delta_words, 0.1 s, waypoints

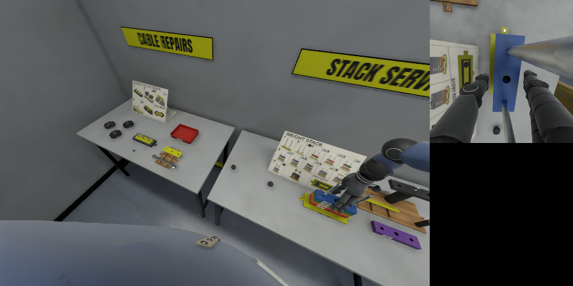R 636 754 280, -2 100 -7, -43 -7 -90, 76, tips 0 -38 190, 15 59 190, -15 63 189. Base. Camera 892, -1 75 66, 100 1 0

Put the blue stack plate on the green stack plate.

R left 1 up 1 near 2 tipaway 0 open 72t500449488i500526491m500522492 B500501500
